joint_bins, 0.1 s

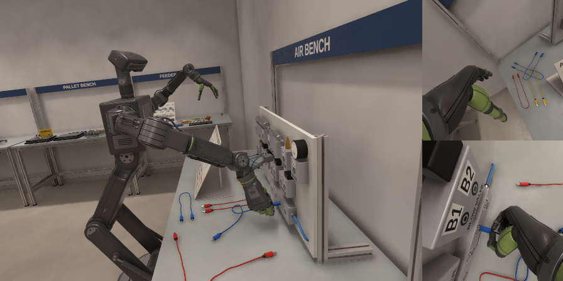R joints 88 56 -119 76 -102 40 -40, 591 -400 65, 51 50 -70, -1 -81 -59, 0, tips 17 37 106, 19 56 107, 6 43 74, -10 40 66, -21 39 59. L joints 106 86 -69 104 89 -91 18, 402 449 413, 0 -1 -100, -100 1 0, 96, tips 15 12 123, 21 -106 124, 4 -106 125, -13 -107 122, -28 -104 102. Torso joints 457. Base. Camera 400 -1228 554, 0 97 -25, 99 -2 -11

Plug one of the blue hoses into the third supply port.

128 129 128 130 126 128 130 1 128 128 128 128 128 128 128 128 128 128 128 128 128 128 128 128 128 128 128 128 128 128 255 128 128 128 128 128 128 128 128 128 128 128 128 128 128 128 128 128 128 128
